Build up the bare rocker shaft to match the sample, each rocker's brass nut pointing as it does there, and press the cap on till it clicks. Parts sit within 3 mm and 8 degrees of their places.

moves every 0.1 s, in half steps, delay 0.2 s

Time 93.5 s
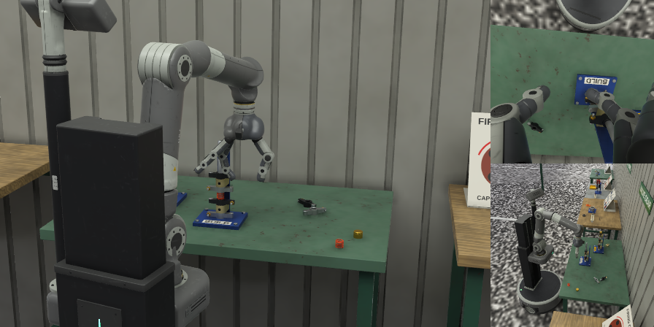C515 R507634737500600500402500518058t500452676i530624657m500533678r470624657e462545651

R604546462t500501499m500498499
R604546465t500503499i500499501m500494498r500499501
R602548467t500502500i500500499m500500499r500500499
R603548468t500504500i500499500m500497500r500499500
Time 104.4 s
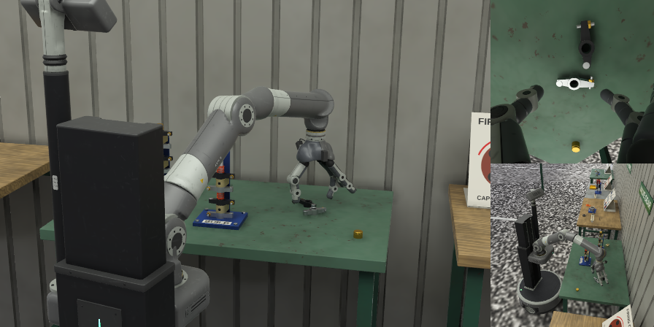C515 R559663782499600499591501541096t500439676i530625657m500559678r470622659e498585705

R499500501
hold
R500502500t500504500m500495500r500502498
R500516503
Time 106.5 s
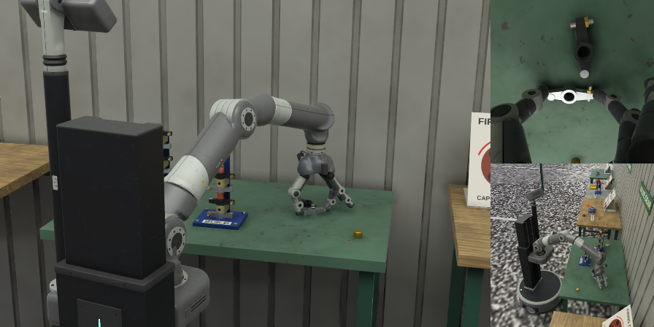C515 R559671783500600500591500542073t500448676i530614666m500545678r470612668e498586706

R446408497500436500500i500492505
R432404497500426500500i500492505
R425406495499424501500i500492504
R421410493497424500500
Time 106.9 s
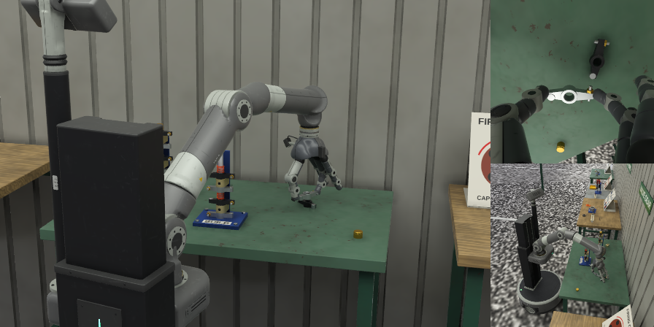C515 R551656783500600501572499569073t500448676i530605671m500545678r470608670e494579702

R420414492497424500500i500496502r500499501
R416418490499424501500i500496501
R414420489499424501500
R411422486499424501500
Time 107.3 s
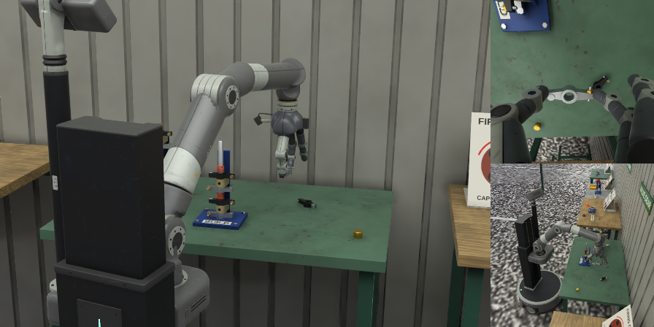C515 R532634781501600501514499599073t500448676i530597675m500545678r470608670e485566693

R409424483497424500500
R409430477497424500500
R409434474499424501500
R412444466499424501500
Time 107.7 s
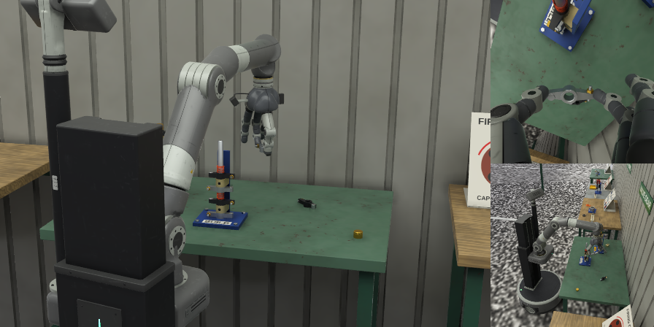C515 R515619779501600501463500593073t500448676i530594676m500545678r470606672e479560687

R416456461497424500500
R426472454497430500500
R440486455499438501500
R459498461499454501500
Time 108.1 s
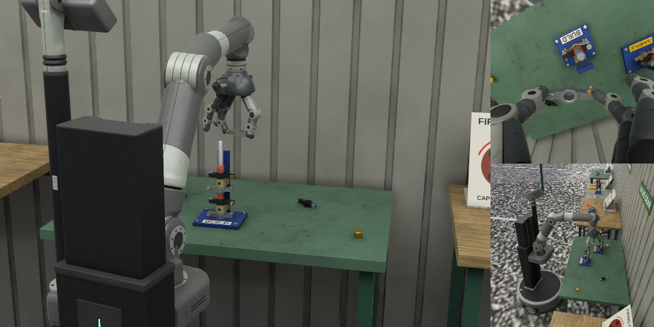C515 R494606770501600501414500551073t500448676i530594676m500545678r470606672e470552674

R474504472499470501500
R488504487499484501500
hold
hold
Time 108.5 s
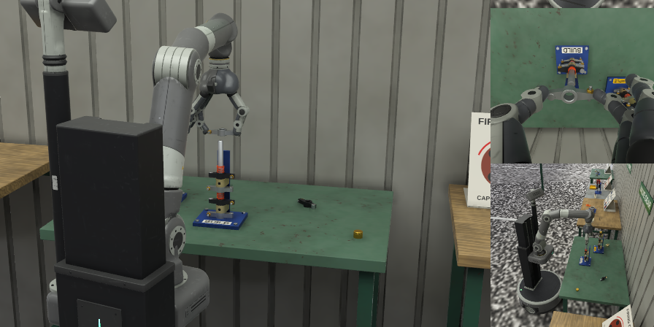C515 R486606763500600501403500523073t500448676i530594676m500545678r470606672e467549667

R497506497500504500500
R496514493500506500500
R497514494
R500510497
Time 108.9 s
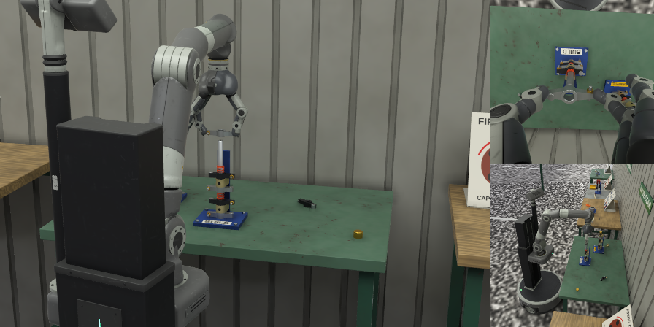C515 R485606763500600500403500522073t500448676i530594676m500545678r470606672e466549666

R500508500
R500510500
R500512500
R500514500
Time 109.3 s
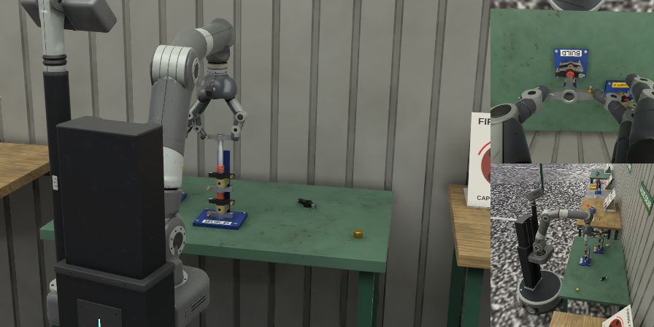C515 R485609762500600500403500524073t500448676i530594676m500545678r470606672e466548665

R500522500
R500532500
R499540499
R499546499
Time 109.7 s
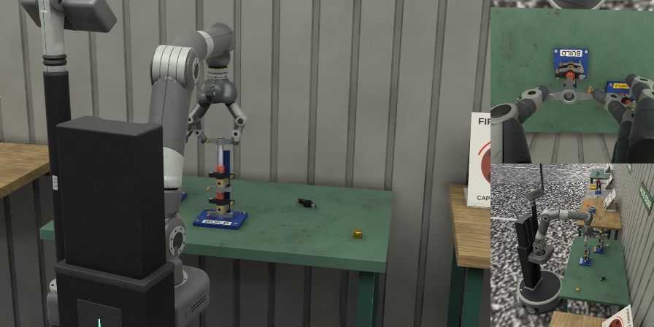C515 R485613762500600500403500524073t500448676i530594676m500545678r470606672e466548665

R499548499
R499546499
R499532499
R499518499
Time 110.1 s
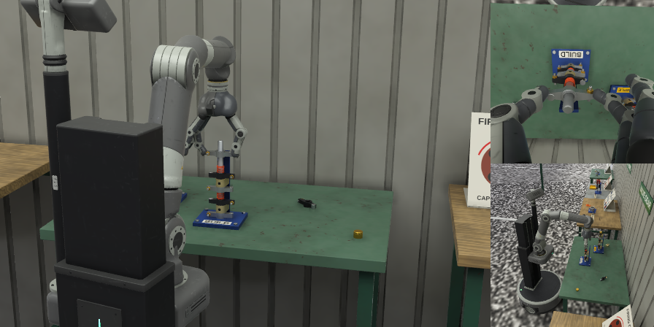C515 R485623762500600500403500524073t500448676i530594676m500545678r470606672e466548665

hold
hold
hold
R499502499t500504500m500494500
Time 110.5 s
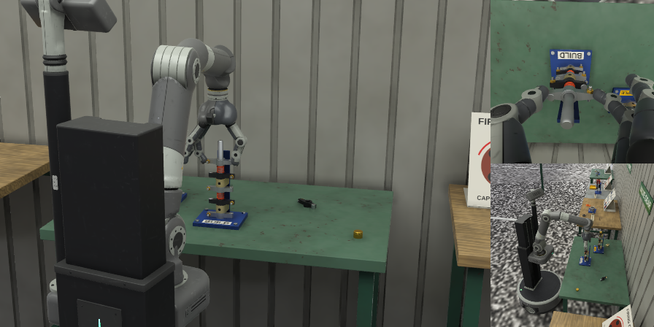C515 R485628762500600500403500524073t500448676i530594676m500545678r470606672e466549665

Rt500499500m500499500r500501500
Rt500498500m500501500
Rt500497500m500503500
Rt500497500m500504500r500500501
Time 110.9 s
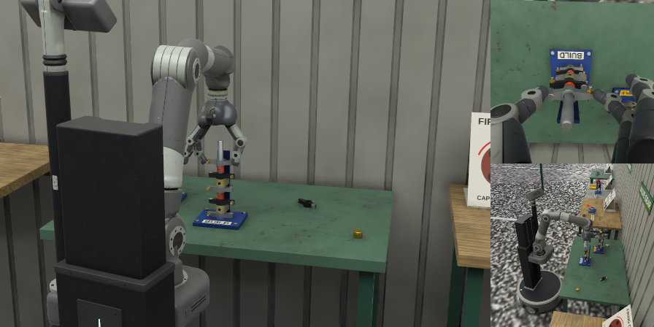C515 R485628762500600500403500524074t500448676i530594676m500545678r470606672e466549665

Rt500493500i500509496m500510500r500505497
Rt500492500i500519490m500511500r500511492
Rt500495500i500518490r500508494
Rt500498500i500516490r500512491
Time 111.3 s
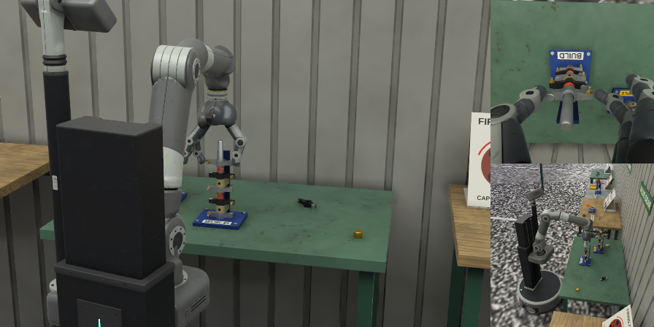C515 R485628762500600500403500524083t500444676i530596675m500550678r470606672e466548665

Ri500512491
R500492500i500510492e501494499
R500482500r500505496e501482499
R500470500i500504497r500505496e500470500
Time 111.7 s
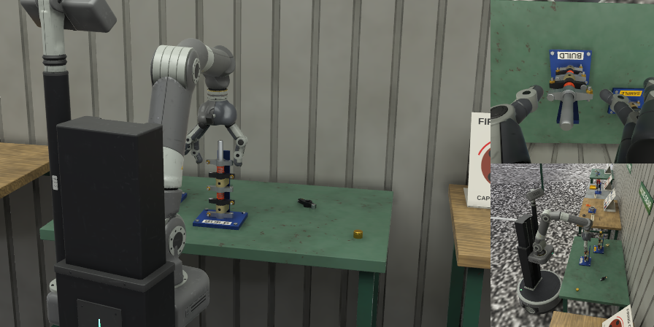C515 R485628762500600500403500524096t500439676i530618663m500558678r470617664e466548665

R500460500r500505496e500462500
R500452500r500504496e500458500
R500450500e500458500
R500454500e500460500
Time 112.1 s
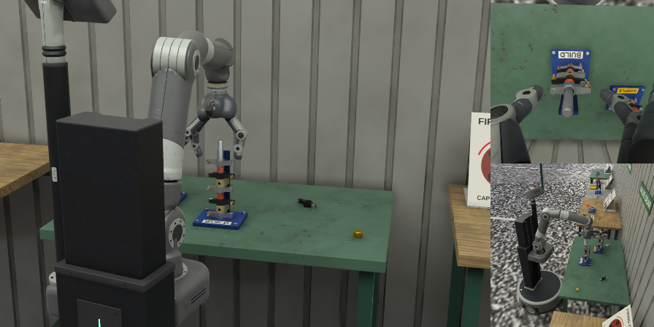C515 R485620762500600500403500524096t500439676i530625657m500558678r470623659e466540665

R500458500e500460500
R500460500e500460500
R500462500e500460500
R500462500e500460500
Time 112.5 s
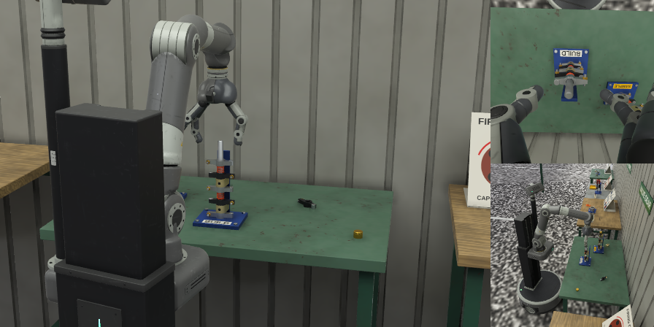C515 R485610762500600500403500524096t500439676i530625657m500558678r470624657e466531665

R500460500e500460500
R500460500e500460500
R500460500e500460500
R500462500e500460500
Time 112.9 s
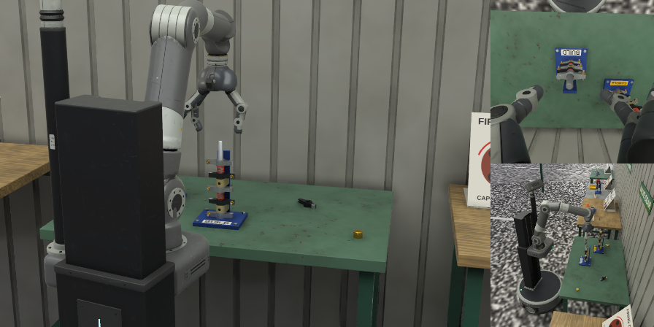C515 R485602762500600500403500524096t500439676i530625657m500558678r470625657e466525665

R500462500e500460500
R500460500e500460500
R500460500e500460500
R500462500e500460500
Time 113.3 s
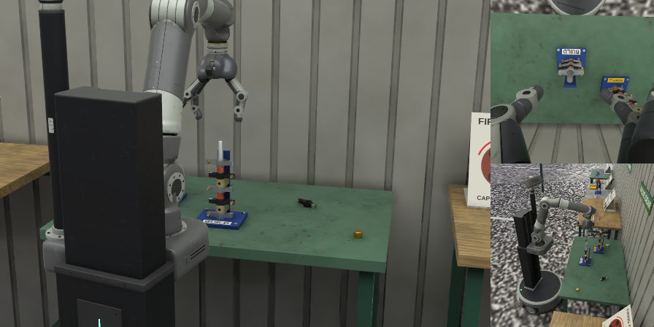C515 R485593762500600500403500524096t500439676i530625657m500558678r470625657e466516665

R500470500e501460501
R500480500e501468501
hold
hold
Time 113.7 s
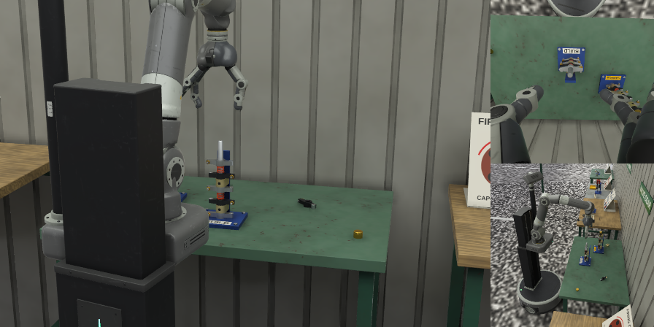C515 R485585762500600500403500524096t500439676i530625657m500558678r470625657e467507665

hold
hold
hold
B500500502
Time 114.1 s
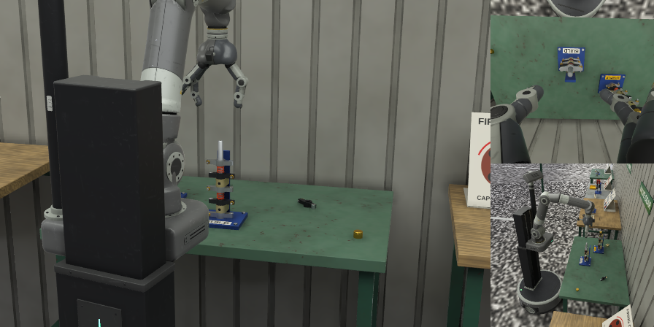C515 R485584762500600500403500524096t500439676i530625657m500558678r470625657e467505665

B502500509
B507500523
B512500539
B515501552
R497500503 B517501562
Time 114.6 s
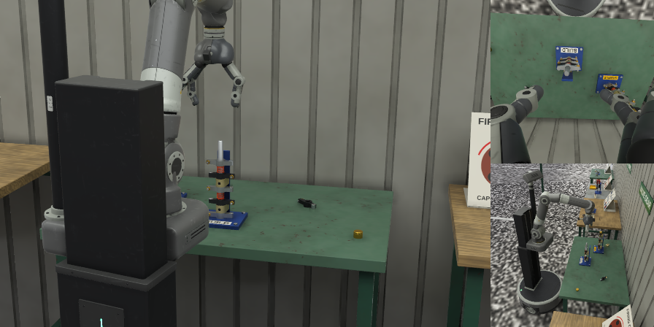C515 R481584764500600501402500521096t500439676i530625657m500558678r470625657e466505667

B519501567
B520501568
R500500500 B519501565
B517501559
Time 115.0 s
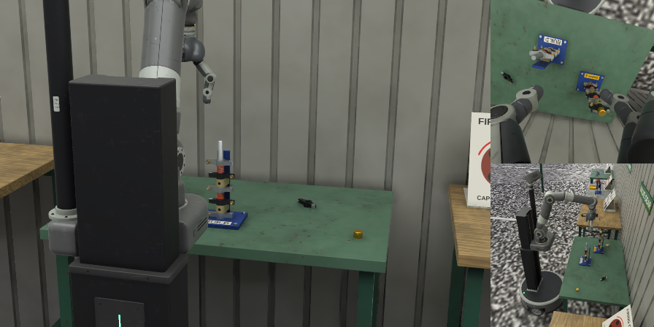C515 R458584775500600500400500503096t500439676i530625657m500558678r470625657e460505676

B514501547
R501500499 B510500533
B505500517
R504498499
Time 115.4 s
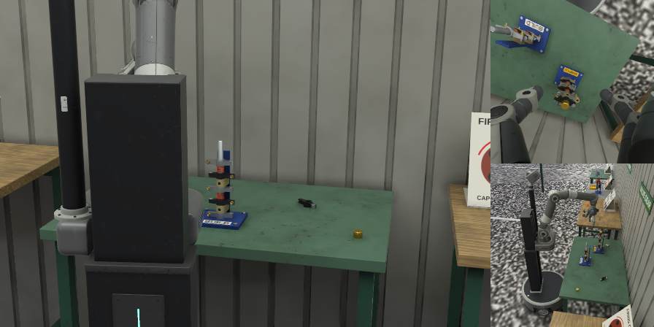C515 R433584781500600500401500485096t500439676i530625657m500558678r470625657e453505685

hold
hold
hold
hold
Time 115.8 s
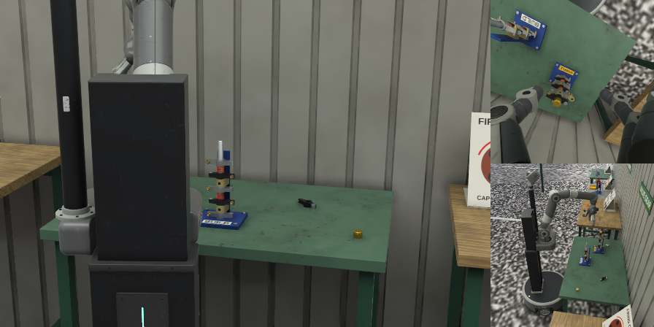C515 R429584781500600500402500482096t500439676i530625657m500558678r470625657e452505686

R488502519500514500500t500505500m500495500
R475504541503530500500t500512500m500488500
R464518565500550500500m500488500
R460530577500564500500m500488500
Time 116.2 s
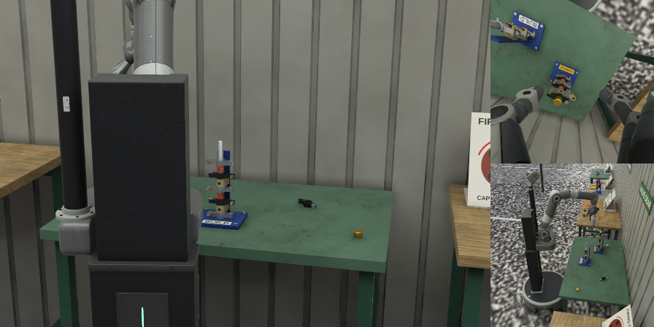C515 R428584784500600501401500489091t500441676i530625657m500556678r470625657e452506688

R459544586500572500500t500510500m500488500
R459554583500574500500t500511500m500489500
R465562580501574501500t500512500m500495500
R469570579501576501500t500505500m500496500
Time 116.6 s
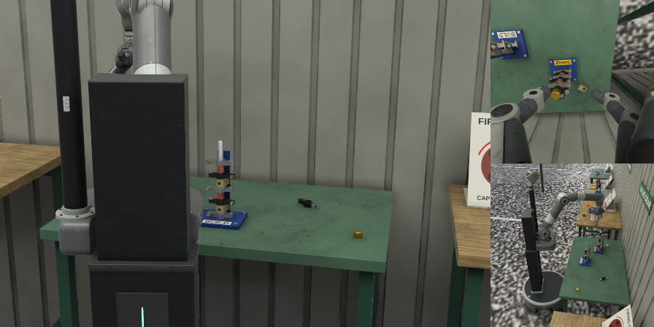C515 R419592801501600499408501538064t500453676i530625657m500540678r470625657e448514705

R474578575503576500500t500501500m500499500
R480586573503574500500t500503499i500499501m500494499r500498502
R487592569504574502500t500503500i500500499m500499500r500500501
R495598566504576502500t500504499i500499500m500496499r500499501
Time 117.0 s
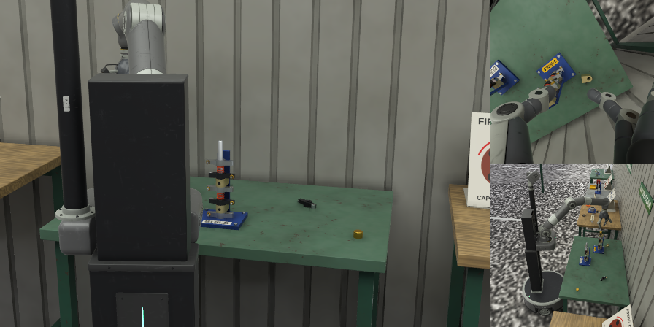C515 R413608818501600498444502583052t500460676i530625657m500536678r470625657e440528723

R500602559504574502500t500501500i500502498m500501500r500500499
R506606554503574500500i500503497r500501499
R512608549503572500500i500503497r500504496
R518610543504570502500i500505496
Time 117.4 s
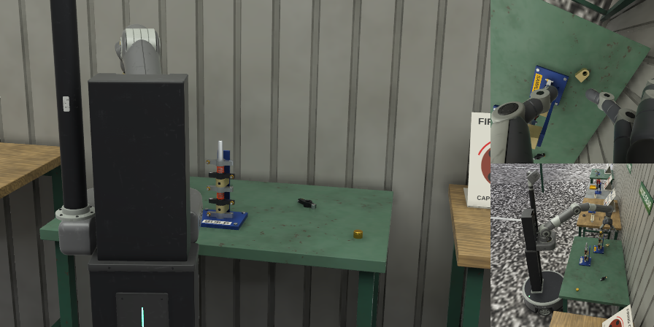C515 R412630832500600499498501600046t500463675i530621660m500533678r470621660e435545736

R520604533504566502500
R520592525503558500500i500505496r500504496
R516572518503544500500i500503497
R512550510503530500500
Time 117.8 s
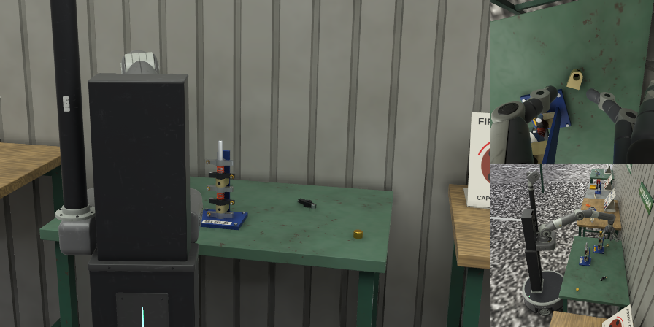C515 R415653840500600499548501588048t500463676i530623659m500534678r470622660e433562745

R508524503
R503506500500504500500
hold
hold
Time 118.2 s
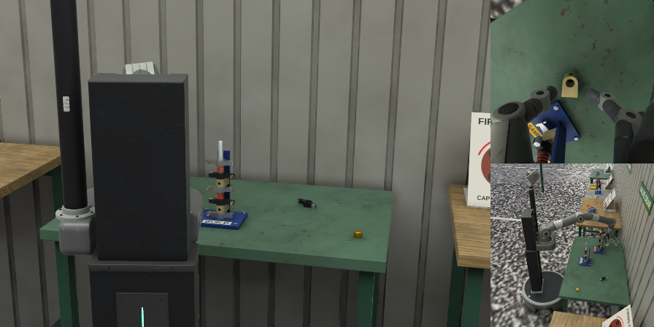C515 R417662842500600500564500577048t500463676i530625657m500534678r470622660e433570747

R496516498t500504500m500497500r500503497
R493532498m500496500
R496538498t500505500m500496500
R497532500t500504500m500496500
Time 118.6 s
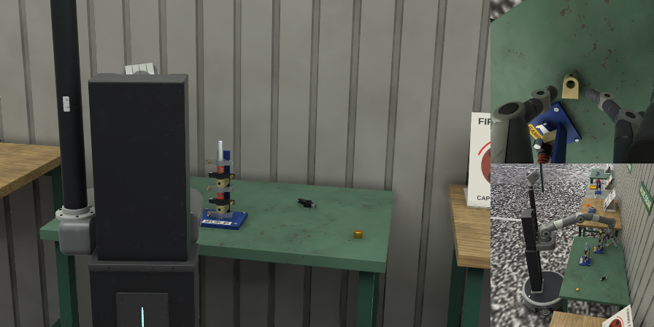C515 R416665842500600499564500577045t500465676i530625656m500533678r470621660e433570748

R500522500t500504500m500496500
R500514500t500504500m500496500
R500506500t500504500m500496500
Rt500504500m500496500
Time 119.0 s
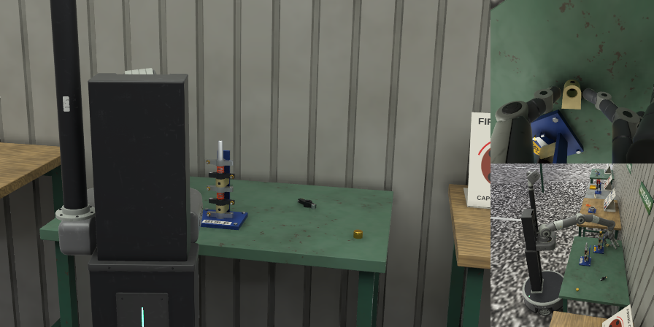C515 R416671842500600499564500577034t500470676i530625656m500527678r470621660e432574749

Rt500504500m500496500
Rt500504500m500496500
Rt500501500i500499501m500498500
Rt500504498i500495505m500492497r500501499
Rt500508497i500493506m500487495r500497503
Ri500493506m500486495r500493505
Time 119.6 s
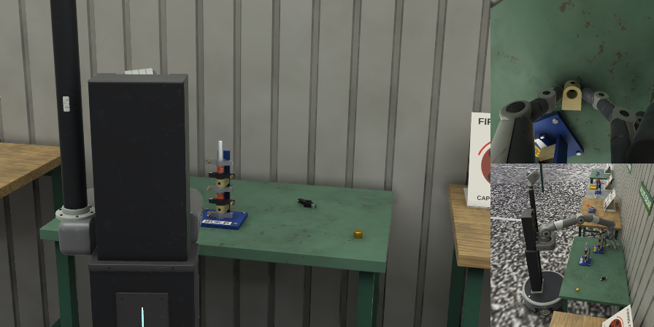C515 R416671842500600500564500577028t500473676i530625657m500524678r470621660e432574749

R501496501501498501500t500509498i500492506r500492506
R504476502501492501500i500492506r500492506
R506450503500486500500i500492506r500492505
R513422505500478500500t500509497i500492505
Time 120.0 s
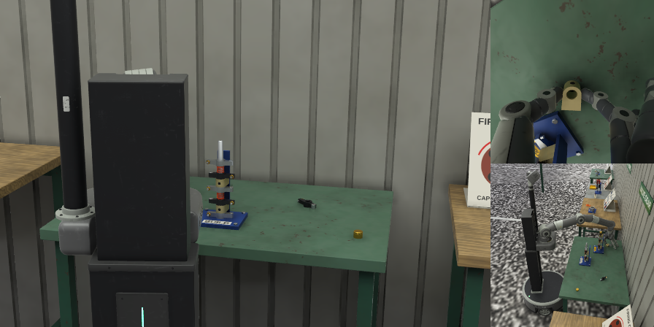C515 R416671842500600500563500577025t500474675i530617664m500523677r470614666e432574748

R521402508500472500500i500492505
R531392507500470500500i500493504r500494503
R538394503499468499500i500493504r500493504
R547396495499462499500
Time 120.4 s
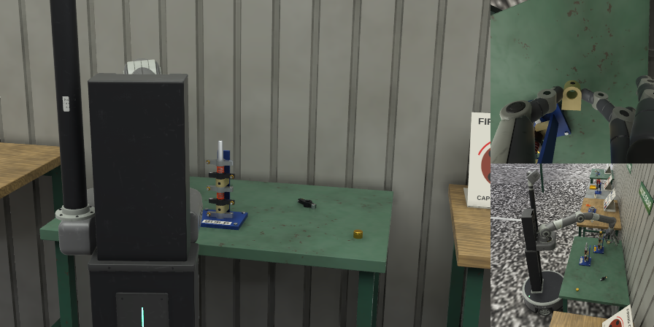C515 R419655843500600501550500586025t500474676i530607671m500523677r470606671e435567747

R556400484499458499500i500496502r500495502
R564406472499454499500
R567416461497448500500i500497501r500497501
R572428448497446500500
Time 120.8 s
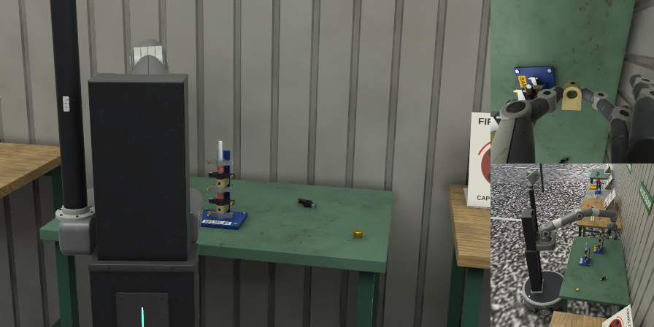C515 R431630841500600501519499598025t500474675i530600674m500523677r470598675e442551741

R575436437499444499500i500497501r500498501
R574446427499444499500
R573456420499444499500
R572468416497444500500
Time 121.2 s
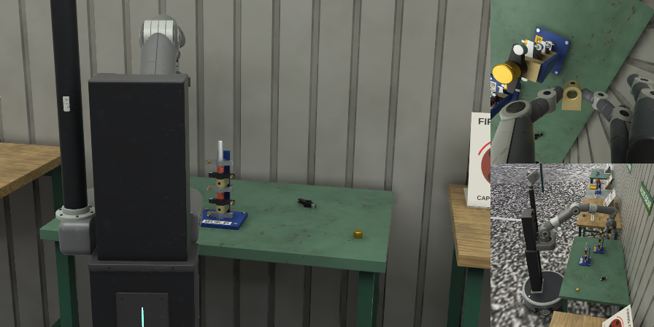C515 R444616831500600501482499598025t500474675i530597676m500523677r470596676e449537732

R569474410497444500500
R567478407497446500500
R564482404499448499500
R563488402499450499500
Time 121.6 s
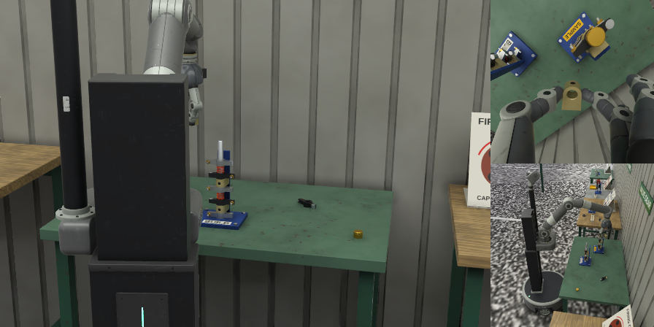C515 R460608812500600501442499582025t500474675i530596676m500523677r470595676e458520715

R561492401497452500500
R559494401497456500500
R554498399497458500500
R548500405499462499500
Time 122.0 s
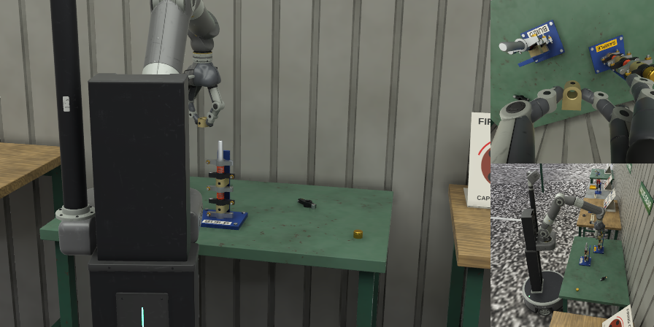C515 R474605791500600501415499553025t500474675i530596676m500523677r470595676e462509695

R541504417499470499500
R530506435497480500500
R520506457497488500500
R511504479497494500500
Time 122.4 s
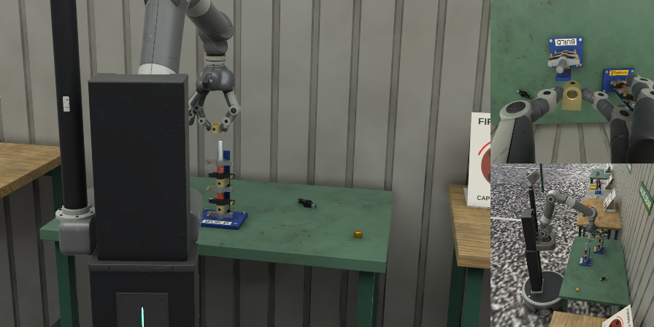C515 R484605770500600502404499527025t500474675i530596676m500523677r470595676e461503679

hold
R500500500
hold
hold
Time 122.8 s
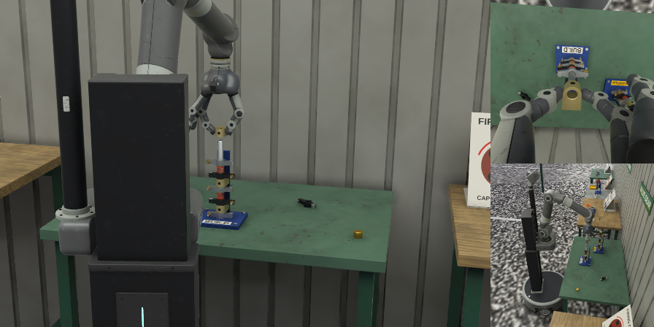C515 R487605764500600501402500521025t500474675i530596676m500523677r470595676e460503675

R500506497501500499500
R502512496504500499500
R500512497504500499500
R501510499
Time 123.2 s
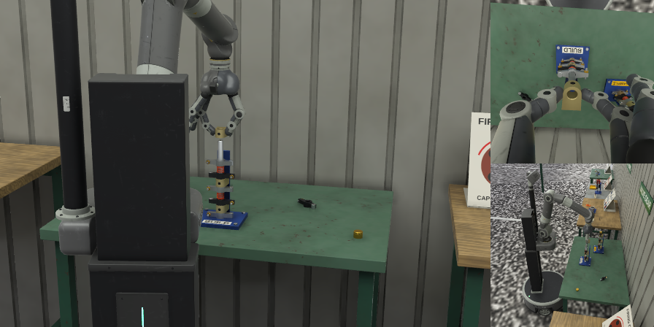C515 R487607764500600502402500521025t500474675i530596676m500523677r470595676e460502674

R500510500
R500510500
R500510500
R500514500
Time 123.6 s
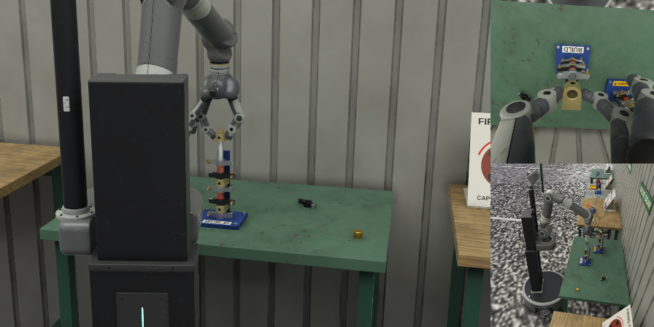C515 R487609764501600502402500521025t500474675i530596676m500523677r470595676e460502674

R500524500
R500532500
R500544500
R499550499
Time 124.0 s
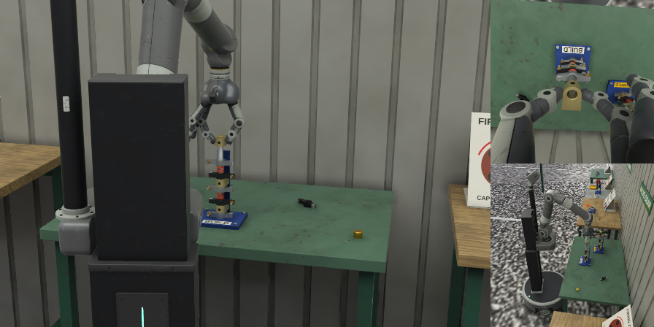C515 R487613764501600502402500521025t500474675i530596676m500523677r470595676e460503676

R500536500
R500518500
hold
R500500500
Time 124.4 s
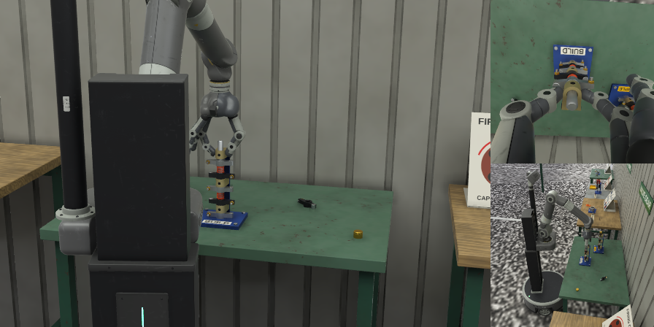C515 R487622764501600502402500521025t500474675i530596676m500523677r470595676e462504680

hold
hold
R500502500t500504498m500493498
Rt500500499m500499500
Rt500499500m500501500
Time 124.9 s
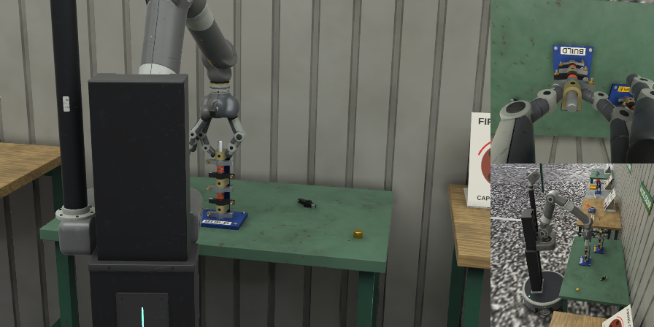C515 R487623764501600502402500521025t500474675i530596676m500523677r470595676e462504680

Rt500498500m500503500
Rt500496500m500504499
Rt500491500i500508496m500508500r500508496
Rt500484500i500517491m500516500r500517491
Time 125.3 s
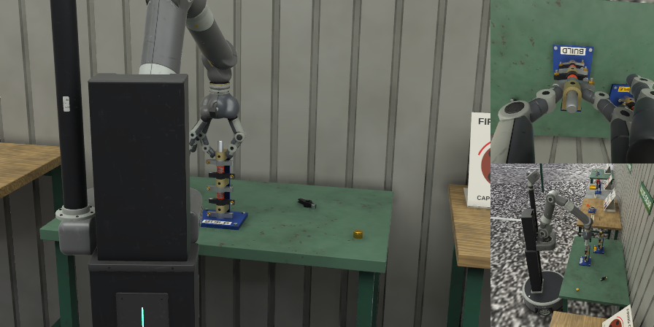C515 R487623764501600502402500521029t500473675i530596676m500525678r470595676e462504680

R499494493t500478501i500517490m500522501r500520488
R497478479t500474500i500516489m500526500r500516489
R499460463499502501500i500513490r500513490
R513442445496512501500i500510492r500509493
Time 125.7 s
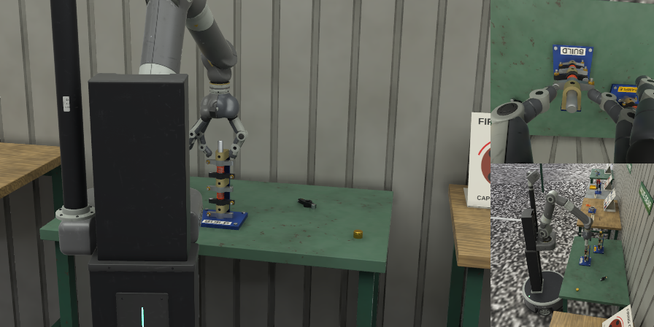C515 R487622763501600502402500521058t500458676i530610669m500540678r470610669e462504679

R534438445496524501500i500506495m500504500r500506495
R561450463499534501500r500503497
R585472493499542501500
R601502525497544500500i500501499
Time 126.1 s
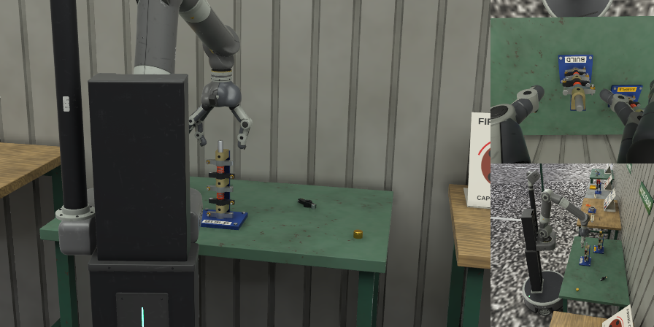C515 R490611753500600501404500530095t500440676i530623658m500558678r470623659e458501668

R604526546497540500500
R595542560497532500500
R586554565500526500500
R579564569500520500500
